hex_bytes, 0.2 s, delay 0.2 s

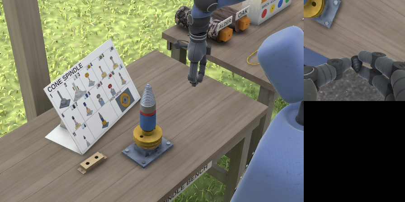R 171 1038 1430, 1 100 -1, 31 0 95, 10, tips 0 -16 175, 15 16 177, -15 16 177. Base. Camera 1297, 0 62 78, 100 -1 0

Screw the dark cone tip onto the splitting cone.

96E6806CA7F67E7693FFF800800800800800800800800800800800800
